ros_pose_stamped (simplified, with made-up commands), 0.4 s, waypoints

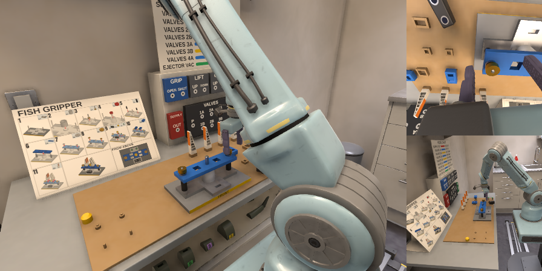R 425 -206 128, -1 -1 -100, -27 96 -1, 69. Base. Camera -29 252 410, 76 -53 -37, -59 -80 -6
pose: {position: {x: 0.4253, y: -0.2059, z: 0.1278}, orientation: {x: 0.138, y: -0.990, z: 0.004, w: 0.003}}
gripper: {position: 0.0692}
base: {forward: 0.0000, left: 0.0000, turn_left: 0.000}

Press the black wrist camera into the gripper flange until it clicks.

pose: {position: {x: 0.4098, y: -0.2323, z: 0.1022}, orientation: {x: 0.537, y: -0.844, z: 0.003, w: 0.004}}
base: {forward: 0.0000, left: -0.0004, turn_left: 0.000}
